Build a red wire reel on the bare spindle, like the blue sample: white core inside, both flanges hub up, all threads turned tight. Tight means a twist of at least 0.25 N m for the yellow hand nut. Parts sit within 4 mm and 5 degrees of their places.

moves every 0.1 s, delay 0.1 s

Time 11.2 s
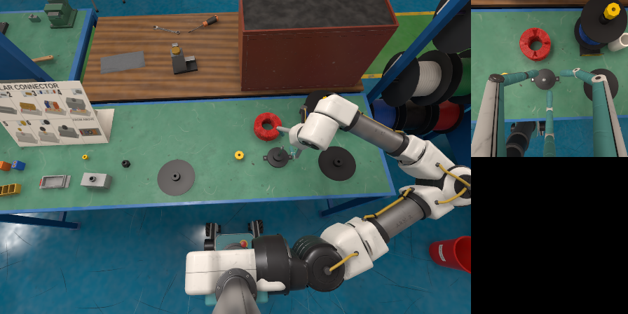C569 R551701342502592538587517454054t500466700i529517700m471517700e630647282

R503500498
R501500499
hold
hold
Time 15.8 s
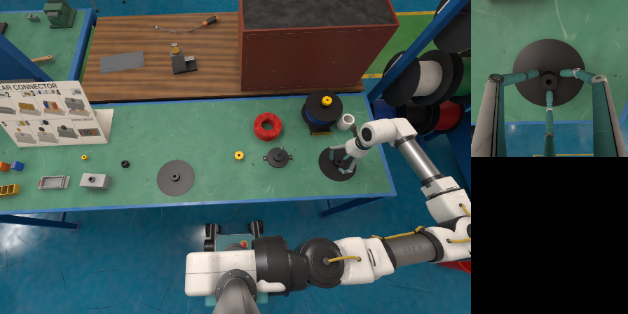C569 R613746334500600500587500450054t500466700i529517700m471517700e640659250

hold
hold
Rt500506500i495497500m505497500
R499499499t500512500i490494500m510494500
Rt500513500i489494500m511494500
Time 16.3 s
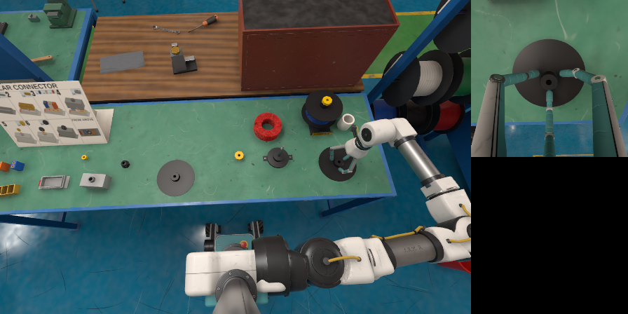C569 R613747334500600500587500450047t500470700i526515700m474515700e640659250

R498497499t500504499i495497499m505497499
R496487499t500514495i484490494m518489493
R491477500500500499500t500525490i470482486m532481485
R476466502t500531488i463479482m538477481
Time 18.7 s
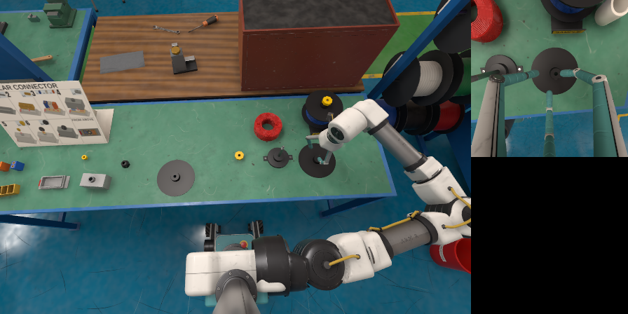C569 R585725339508598516587501450053t500467700i529517700m472516700e638657263

R515531498505500498500
R509519499
R505511499502500499500
hold
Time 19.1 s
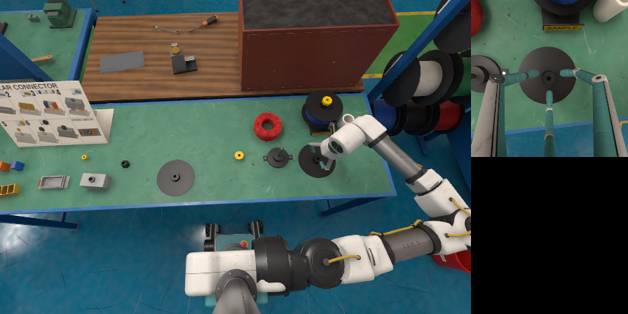C569 R590736339510597521587502450053t500467700i529517700m471516700e639659255

R500501499501500500500
hold
hold
hold
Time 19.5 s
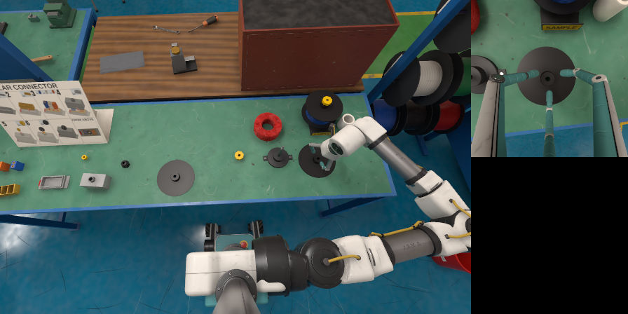C569 R590737339510597522587503450053t500467700i529517700m471516700e639659254

hold
R499501500497500501500
R499504500493500503500
R499508502488500505500
R499511503486500507500
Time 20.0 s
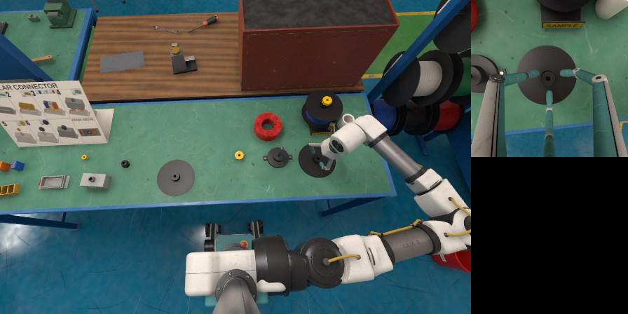C569 R590738339508598518586502450053t500467700i529517700m471516700e639659256

R499515503486500506500
R500518502488500505500
R499517500492500503500
R499513500
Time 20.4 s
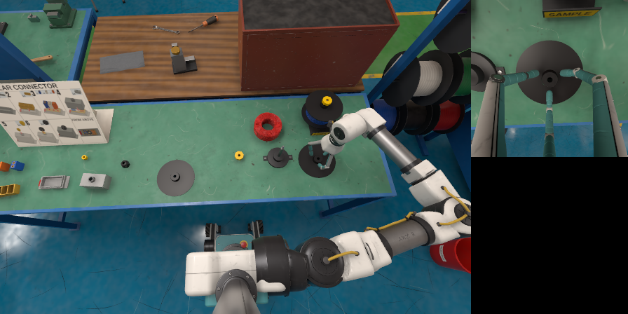C569 R590744339501600502586500450053t500467700i529517700m471516700e638660262

R499507499
hold
hold
hold
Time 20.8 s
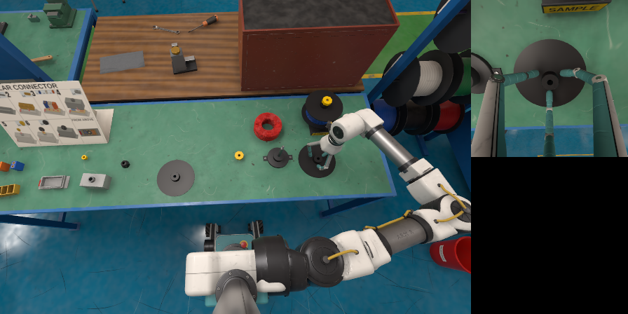C569 R590747339500600500586500450053t500467700i529517700m471516700e637661264

hold
hold
hold
R500498499
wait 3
R499499499t500504500i497499500m503498500
Rt500510500i493496500m508496500
Rt500513500i489494500m511494500
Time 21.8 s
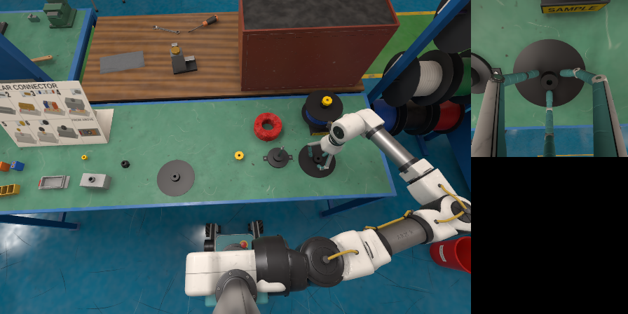C569 R590746339500600500586500450052t500468700i528516700m472516700e637661264

R498497499t500506500i490494500m510494500
R497488499t500501499i496497500m500500499
R495476499t500515495i485491494m517490493
R487462500t500529489i469483486m533481485
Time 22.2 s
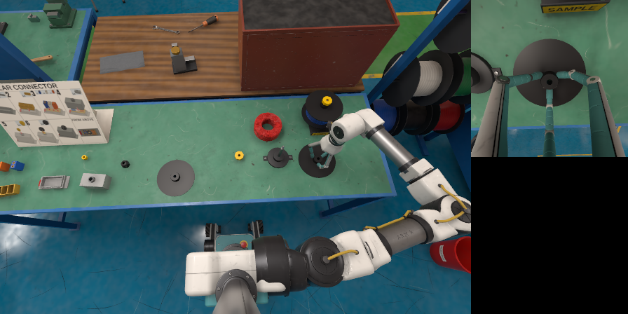C569 R590746338500600500586500450036t500476700i521512700m479512701e637661264

R478451500500500499500t500530489i466481484m536479484e497490511
R470445501t500530488i464479482m538477482e493488520
R467442502499500498500t500532488i460475479m542474479
R466442501t500535486i456473476m546471476
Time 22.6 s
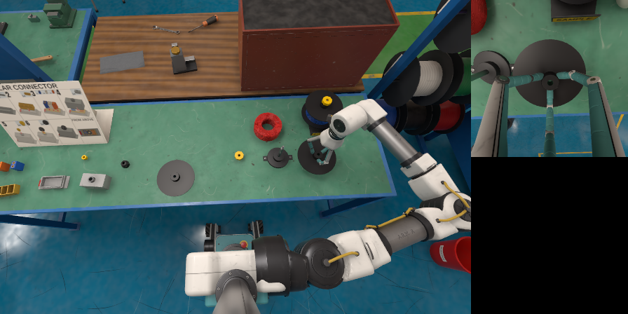C569 R584732339501600500586500450032t500480698i519512699m480513699e636658267

R465444501m546471475
R459449501500500499500
R452458502499500498500
R444473502e475488544
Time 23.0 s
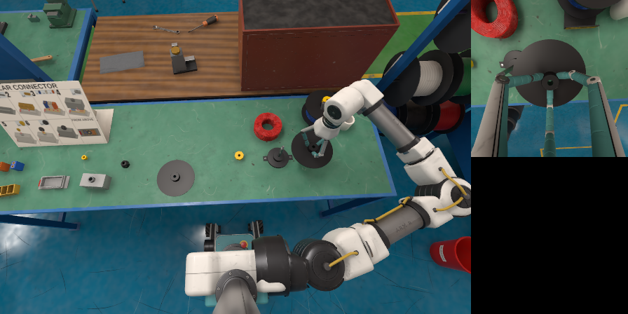C569 R573713340502600500586498450032t500480698i519512699m480513699e632654277

R440488503499500498500e471488545
R444501502
R452507502
R467509501
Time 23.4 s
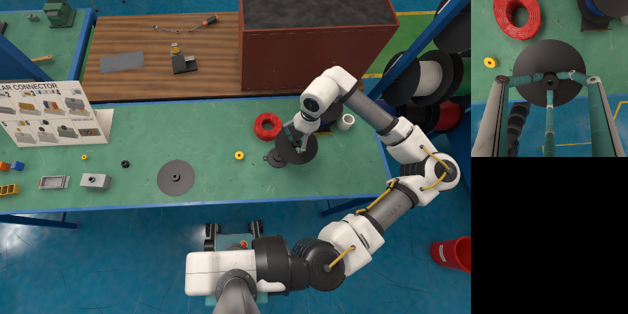C569 R554708341504600499586495450032t500480698i519512699m480513699e623650293

R479507500500500500500
hold
Ri455474475
hold
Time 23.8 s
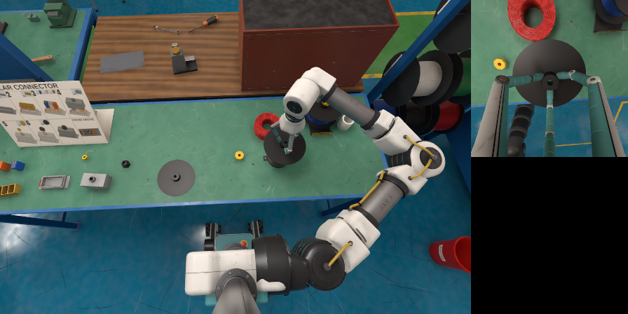C569 R546711342505600498586495450032t500480698i519512699m480513699e618651299

hold
R498505499
R497511499501500500500
R497516499
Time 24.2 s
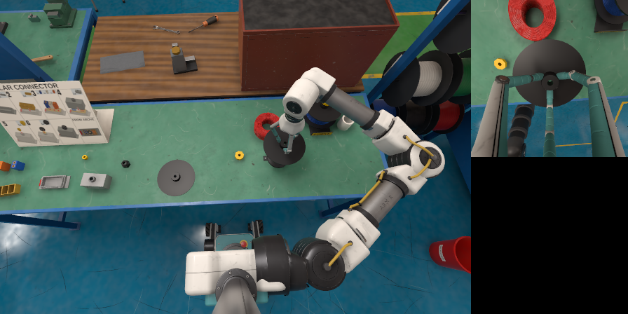C569 R546711342505600499586495450032t500480698i519512699m480513699e618651300

R498516499
R499511499
hold
hold
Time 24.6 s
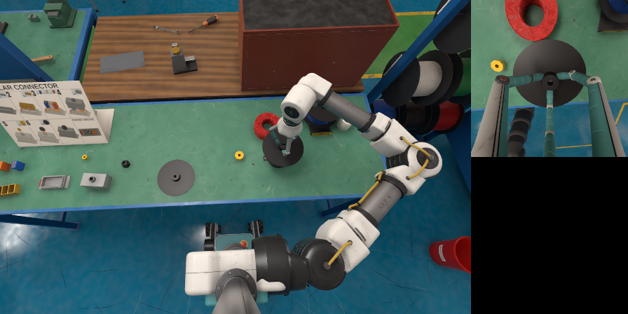C569 R545717342505600499586496450032t500480698i519512699m480513699e618653300

hold
R498509499
R498521499
R498537499t500534487m545471476
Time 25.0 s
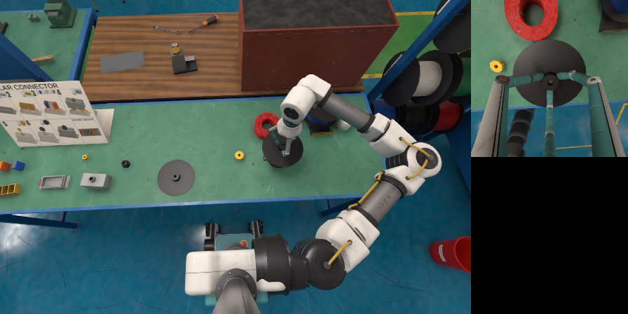C569 R545719342505600499586496450032t500480698i519513699m480513699e618654300

R498546499
R499546499
R499539499m546471475
R498528499e502510498
